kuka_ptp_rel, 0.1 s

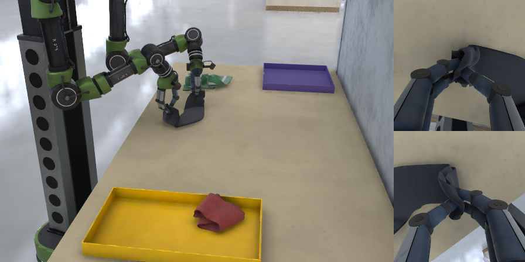R joints -46 -4 117 10 -76 164, 345 78 874, -2 -4 -100, -46 -89 4, 0, tips 0 -8 145, 12 7 147, -12 7 148. L joints 32 -12 121 43 -106 102, 370 316 864, 1 -1 -100, 50 -86 1, 0, tips 0 8 144, 12 -6 146, -12 -6 147. Torso joints 638. Base. Camera 1097 -1425 1571, -35 83 -43, 92 38 0

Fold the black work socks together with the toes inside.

R: PTP_REL {A1 -0.72, A2 4.24, A3 -5.86, A4 -0.97, A5 -1.87, A6 0.05}
R: GRIP(0.3)
L: PTP_REL {A1 0.11, A2 -0.09, A3 0.01, A4 0.00, A5 0.00, A6 -0.14}
